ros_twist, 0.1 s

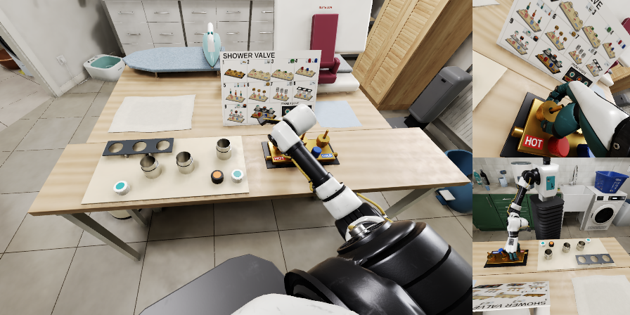R 472 -460 63, 1 1 -100, 83 -55 0, 38, tips 15 20 124, 24 73 125, 7 74 125, -10 42 56, -22 42 51. Base. Camera 80 -43 630, 54 -32 -78, -48 -88 2

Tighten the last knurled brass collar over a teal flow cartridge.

twist: {linear: {x: -0.005, y: 0.006, z: -0.001}, angular: {x: 0.02, y: -0.04, z: -2.03}}
gripper: {position: 0.023}
thumb: {thumb_x: 0.001, thumb_y: -0.010, thumb_z: 0.011}
index: {index_x: 0.000, index_y: 0.000, index_z: 0.000}
middle: {middle_x: 0.000, middle_y: 0.000, middle_z: 0.000}
ring: {ring_x: 0.000, ring_y: 0.000, ring_z: 0.000}
little: {little_x: 0.000, little_y: 0.000, little_z: 0.000}
cmd_vel: {linear: {x: 0.000, y: 0.000}, angular: {z: 0.00}}
